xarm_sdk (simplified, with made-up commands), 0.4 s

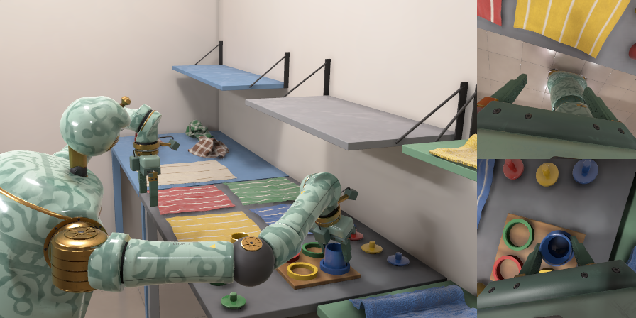R 780 -157 834, 40 21 -89, 43 -90 -3, 53. L 399 210 913, 0 0 -100, 0 -100 0, 110. Base. Camera 66 -1205 1408, 38 89 -26, 92 -39 1
right.set_servo_cartesian([779.6, -156.8, 834.3, -178.3, -26.9, 24.4])
right.set_gripper_position(409)
left.set_servo_cartesian([399.5, 210.3, 913.3, 180.0, 0.1, 0.0])
left.set_gripper_position(850)
base.move(0.0, 0.0, 0.0)

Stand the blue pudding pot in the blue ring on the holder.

right.set_servo_cartesian([779.1, -157.2, 824.9, -178.3, -26.9, 24.5])
right.set_gripper_position(383)
left.set_servo_cartesian([399.3, 210.4, 913.4, 180.0, 0.0, 0.0])
